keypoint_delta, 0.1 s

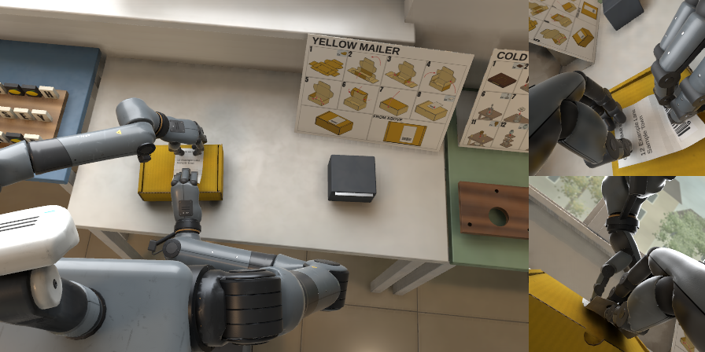R -199 1197 475, -4 60 80, -2 -80 60, 0, tips 17 39 124, 24 52 125, 6 52 125, -13 47 121. L -193 1208 557, -4 100 0, -97 -4 -22, 20, tips 17 -28 124, 25 -65 125, 6 -65 125, -14 -66 121. Base. Camera 1298, 1 93 37, 100 -1 0

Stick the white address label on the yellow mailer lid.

R500500500t502508498i500494498m500496498r500500500 L499510500496500499504500501t500500500i500500500m500499501r500500500 B500500500
